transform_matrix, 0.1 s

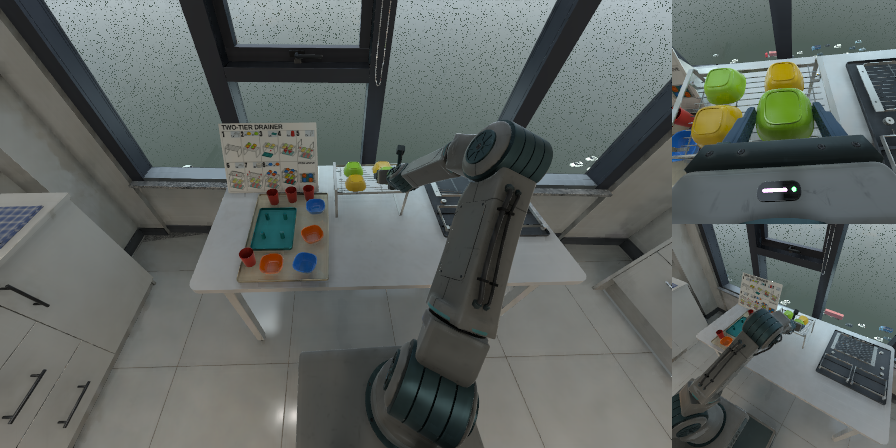R 770 -99 187, 81 -2 -59, -2 -100 0, 81. Base. Camera 2 145 791, 66 -4 -75, -6 -100 0
matrix: 0.588 -0.025 0.809 0.770 -0.013 -1.000 -0.021 -0.099 0.809 0.001 -0.588 0.187; gripper: 0.081
base: 0.000 0.000 0.000

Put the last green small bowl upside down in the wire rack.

matrix: 0.591 -0.025 0.806 0.770 -0.013 -1.000 -0.021 -0.099 0.806 0.001 -0.591 0.185; gripper: 0.078
